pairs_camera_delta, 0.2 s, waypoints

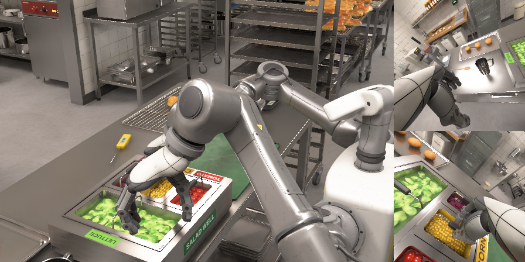R -112 139 1493, 14 92 37, -88 -6 47, 11, tips 17 39 135, 25 66 134, 6 65 131, -12 76 132. L -63 150 833, 14 89 43, 99 -13 -4, 75, tips 11 -6 134, 25 -96 136, 6 -97 136, -11 -97 132. Base. Camera 921, -2 -90 -44

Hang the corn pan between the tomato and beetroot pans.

R: position x=+0 y=+0 z=+0 rotation rx=+0.0 ry=+0.0 rz=-0.1 grip=+1 thumb thumb_x=+0 thumb_y=-1 thumb_z=-1 index index_x=+0 index_y=+1 index_z=-1 middle middle_x=+0 middle_y=+1 middle_z=-1 ring ring_x=+0 ring_y=+2 ring_z=+0 | L: position x=+0 y=+0 z=+0 grip=+1 thumb thumb_x=+0 thumb_y=-1 thumb_z=+0 index index_x=+0 index_y=+0 index_z=+0 middle middle_x=+0 middle_y=+0 middle_z=+0 ring ring_x=+0 ring_y=+0 ring_z=+0 | base forward=+0 left=+0 turn_left=+0.0
